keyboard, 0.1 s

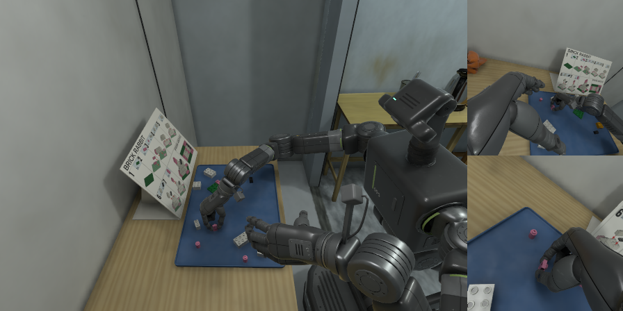R -110 753 547, 4 98 -21, -98 -1 -21, 3, tips 15 33 124, 16 58 125, 6 44 69, -10 40 61, -21 39 55. L 68 453 344, -7 54 84, 99 -4 11, 96, tips 15 12 123, 21 -106 124, 4 -106 125, -13 -107 122, -28 -104 102. Camera 789, -4 62 78, 100 6 0

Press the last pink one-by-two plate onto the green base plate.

R> d3 r1 w6 i4 j1 x3
